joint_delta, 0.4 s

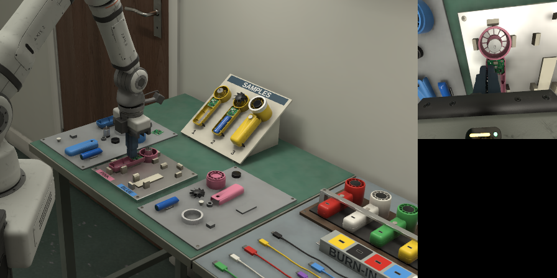R joints 35 45 113 6 20 8, 463 -266 36, 3 2 -100, -75 -66 -4, 1. Torso joints 550. Base. Camera -1230 -451 942, 89 -1 -45, 0 -100 2

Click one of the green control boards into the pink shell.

R500499500496500504499 T499 B500500500
